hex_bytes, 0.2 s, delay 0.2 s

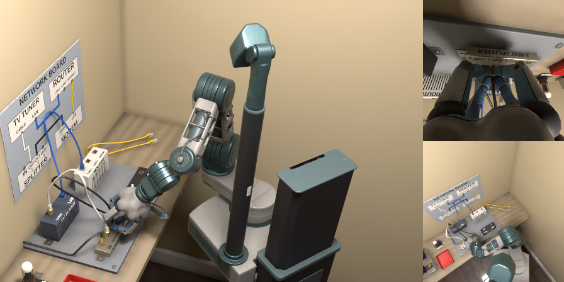R -208 1249 1203, -58 81 7, -66 -42 -62, 13, tips 0 -17 156, 15 0 157, 0 15 157, -15 0 157. Base. Camera 1312, 4 61 79, 100 -7 0

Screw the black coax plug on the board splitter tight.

8077FB7FC86B78D8DBFFF800800800800800800800800800800800800800800800
